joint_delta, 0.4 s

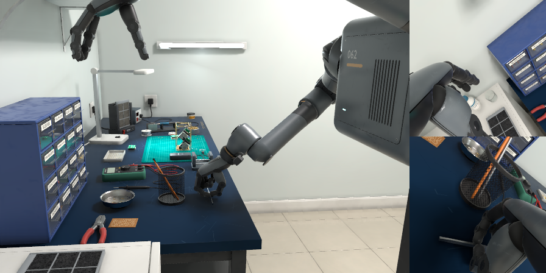R joints -36 66 -14 124 3 -45 74, 373 -407 6, -1 -2 -100, 94 -34 0, 0, tips 17 37 107, 24 51 109, 6 44 66, -13 42 58. L joints 109 31 -70 67 -104 86 -121, 598 -102 446, 0 0 -100, -100 0 0, 96, tips 17 13 122, 29 -106 123, 6 -107 125, -18 -107 121. Torso joints 657. Camera 491 606 454, -10 -97 -24, -99 10 1

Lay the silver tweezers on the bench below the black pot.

R509488489488489503499500t501503499i500496498m500500500r500500500
